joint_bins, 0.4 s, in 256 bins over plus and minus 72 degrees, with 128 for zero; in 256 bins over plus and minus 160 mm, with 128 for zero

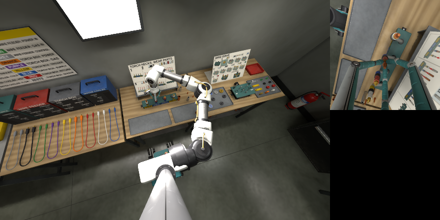R joints 88 33 -84 85 -93 94 -119, 562 -91 174, 0 0 -100, 99 -17 0, 9, tips 0 -11 199, 9 5 199, -9 6 199. Torso joints 392. Base. Camera 50 -24 1074, 38 -12 -92, -30 -95 0

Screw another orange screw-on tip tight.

129 127 127 127 128 128 209 0 128 130 127 125 126 127 131 126 127 127 128 128 128
